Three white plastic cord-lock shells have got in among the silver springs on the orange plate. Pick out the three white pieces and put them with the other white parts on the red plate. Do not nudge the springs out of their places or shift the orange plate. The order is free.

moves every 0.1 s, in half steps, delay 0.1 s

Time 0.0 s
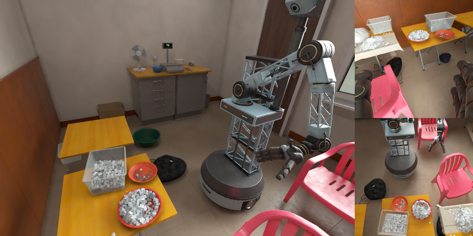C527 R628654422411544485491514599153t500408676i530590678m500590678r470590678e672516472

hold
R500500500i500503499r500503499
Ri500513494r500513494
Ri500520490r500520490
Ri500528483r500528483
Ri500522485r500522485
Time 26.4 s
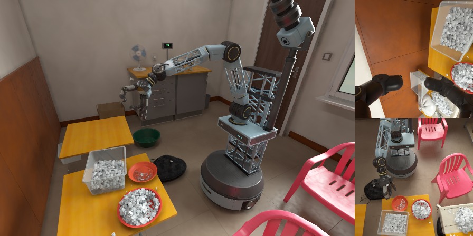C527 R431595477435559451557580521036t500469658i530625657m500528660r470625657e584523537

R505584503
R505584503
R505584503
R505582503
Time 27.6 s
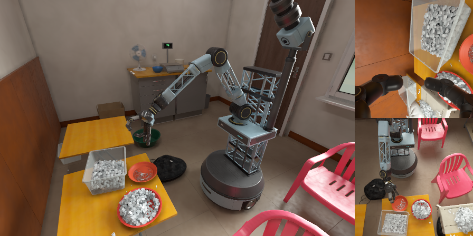C527 R433641478435559452557580521036t500469658i530625657m500528660r470625657e566532541

hold
hold
hold
R500500500
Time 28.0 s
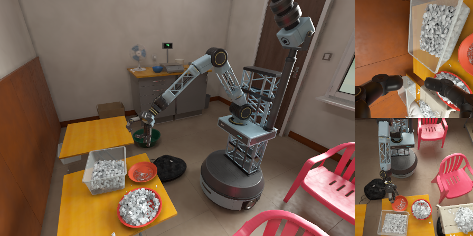C527 R433643479435559451557580521036t500469658i530625657m500528660r470625657e565533540

hold
hold
hold
hold
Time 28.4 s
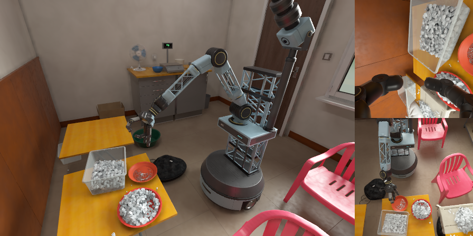C527 R433644479435559451557580521036t500469658i530625657m500528660r470625657e565533540

hold
hold
hold
hold
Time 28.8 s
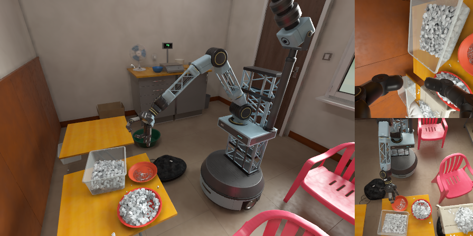C527 R433644479435559451557580521036t500469658i530625657m500528660r470625657e565533540

hold
hold
hold
hold
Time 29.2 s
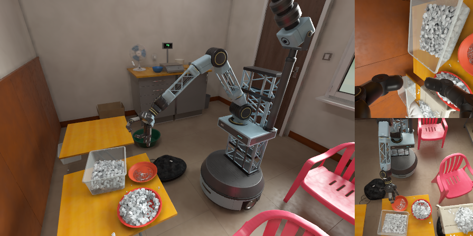C527 R433644479435559451557580521036t500469658i530625657m500528660r470625657e565533540

hold
hold
hold
hold
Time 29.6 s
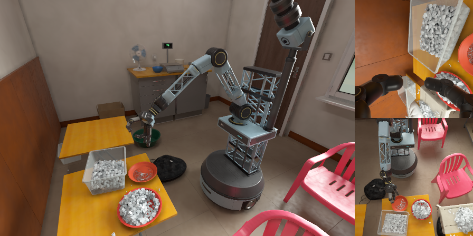C527 R433644479435559451557580521036t500469658i530625657m500528660r470625657e565533540

hold
hold
hold
hold
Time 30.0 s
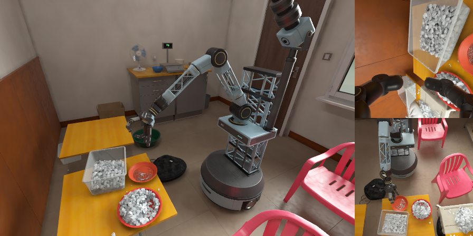C527 R433644479435559451557580521036t500469658i530625657m500528660r470625657e565533540

hold
hold
hold
hold
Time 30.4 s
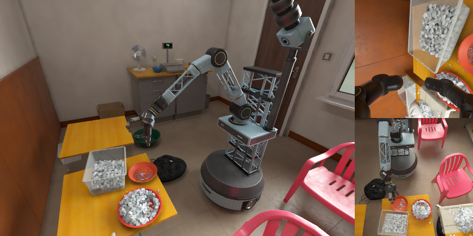C527 R433644479435559451557580521036t500469658i530625657m500528660r470625657e565533540

R513456509505498511500
R527410519513496521500
R541368525518494530500
R542362529520494532500
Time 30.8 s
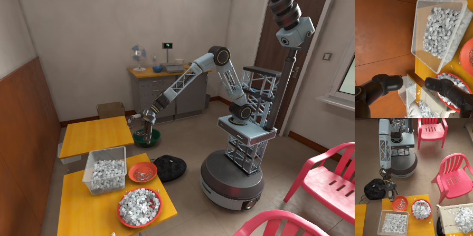C527 R436635480432556453551583525036t500469658i530625657m500528660r470625657e572528540

R543356531521494533500
R545352532521496533500
R543354531521496533500
R538354528521494533500
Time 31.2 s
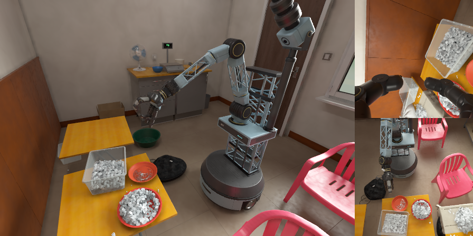C527 R444606487422546457530587539036t500469658i530625657m500528660r470625657e595518543

R526350523521494533500
R515348516520496532500
R507344508518496530500
R500344508518494530500
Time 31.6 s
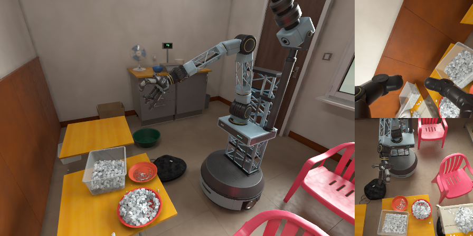C527 R450576491415533460508585552036t500469658i530625657m500529660r470625657e613512551

R497344509518494530500
R499346509516494531500
R500346506516496531500
R499348509515496529500
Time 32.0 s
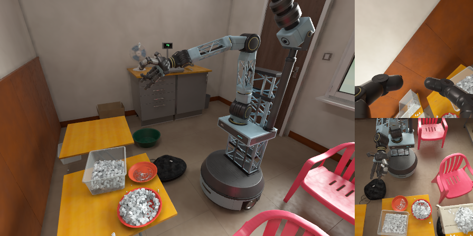C527 R451545493411520459489577563036t500469658i530625657m500528660r470625657e620511557

R498350507517494528500
R497350509517494528500
R496360507515494527500
R498376507511496524500
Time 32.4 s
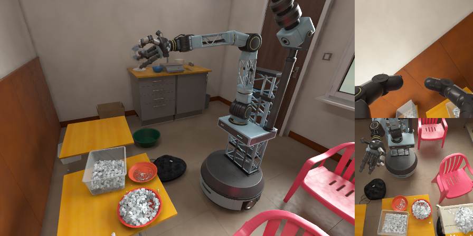C527 R451515494410508458473565571036t500469658i530625657m500528660r470625657e623510560

R499420504507498515500
hold
hold
R499498498
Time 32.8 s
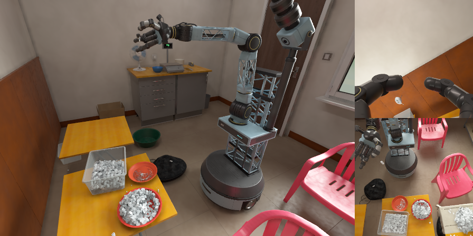C527 R451498496410500457465557574036t500469658i530625657m500528660r470625657e622510560

hold
hold
hold
hold
